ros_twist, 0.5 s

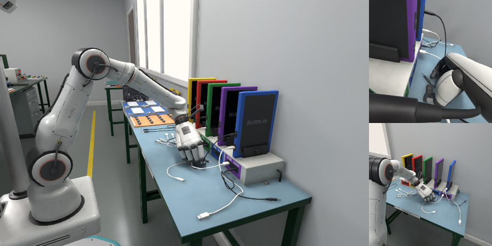R 637 -50 -1, 33 -13 -94, -37 -93 -1, 11, tips 24 43 155, 25 90 157, 9 62 105, -14 57 94, -30 55 85. Base. Camera 150 -748 452, 47 83 -30, 88 -48 2

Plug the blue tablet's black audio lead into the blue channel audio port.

twist: {linear: {x: -0.001, y: 0.001, z: -0.003}, angular: {x: 0.00, y: 0.00, z: 0.00}}
gripper: {position: 0.002}
thumb: {thumb_x: 0.000, thumb_y: 0.012, thumb_z: 0.000}
index: {index_x: 0.003, index_y: -0.014, index_z: 0.000}
middle: {middle_x: 0.000, middle_y: 0.000, middle_z: 0.000}
ring: {ring_x: 0.000, ring_y: 0.000, ring_z: 0.000}
little: {little_x: 0.000, little_y: 0.000, little_z: 0.000}
cmd_vel: {linear: {x: 0.000, y: 0.000}, angular: {z: 0.000}}
